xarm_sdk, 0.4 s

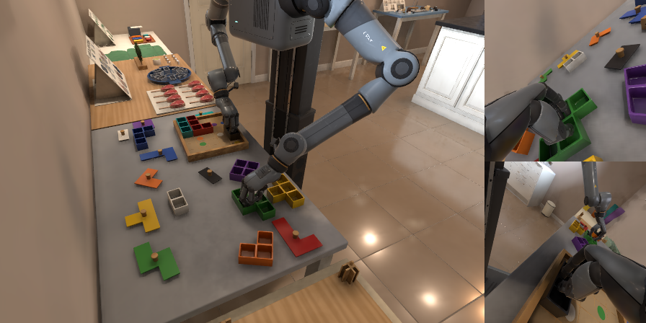R 166 -72 48, 4 7 -100, 23 97 8, 0, tips 17 38 123, 24 55 124, 6 54 125, -14 43 57. L 367 295 31, 8 -2 -100, -97 24 -8, 15, tips 17 -31 123, 25 -62 125, 6 -62 124, -13 -40 67. Base. Camera 801 772 674, -50 -62 -61, -77 63 0
right.set_servo_cartesian([166.4, -71.9, 48.4, 175.4, 1.4, 166.4])
right.set_gripper_position(0)
right.move_thumb(16.7, 38.2, 123.2)
right.move_index(24.2, 54.9, 124.4)
right.move_middle(5.6, 53.8, 124.7)
right.move_ring(-13.5, 42.7, 56.6)
left.set_servo_cartesian([367.2, 294.9, 31.3, -175.4, 0.0, -104.0])
left.set_gripper_position(129)
left.move_thumb(16.5, -31.1, 123.1)
left.move_index(24.9, -62.1, 125.0)
left.move_middle(5.6, -62.4, 124.1)
left.move_ring(-13.1, -40.2, 66.7)
base.move(0.0, 0.0, 0.0)

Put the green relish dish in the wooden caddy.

right.set_servo_cartesian([166.1, -72.1, 47.6, 175.5, 1.3, 166.4])
right.set_gripper_position(26)
right.move_thumb(16.7, 36.9, 123.3)
right.move_index(24.3, 57.2, 124.6)
right.move_middle(5.6, 55.9, 124.9)
right.move_ring(-13.4, 42.8, 56.5)
left.set_gripper_position(0)
left.move_thumb(16.6, -39.0, 123.9)
left.move_index(23.5, -51.6, 125.0)
left.move_middle(5.6, -53.8, 124.9)
left.move_ring(-13.2, -40.2, 66.1)
